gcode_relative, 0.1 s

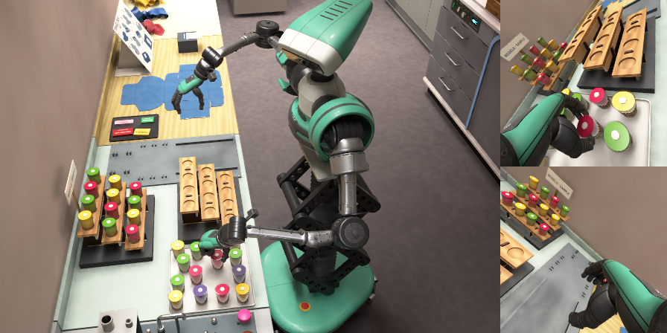R 439 -293 253, 0 0 -100, 100 -1 0, 69, tips 15 4 124, 21 89 126, 4 89 125, -13 89 122, -28 89 109. L 450 285 58, -1 -1 -100, -64 77 0, 38, tips 15 -21 124, 24 -73 126, 6 -74 125, -10 -40 63, -21 -39 57. Base. Camera 564 1362 1297, -16 -76 -63, -97 23 -2

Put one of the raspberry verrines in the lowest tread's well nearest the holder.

T1 G91 G1 X0.0 Y0.0 Z0.0 A0.0 B0.0 C0.0 S69.5
T2 G91 G1 X-0.8 Y-3.5 Z16.0 A0.0 B0.0 C0.0 S22.9
T2 M100 (little) 0.5 1.0 -0.5
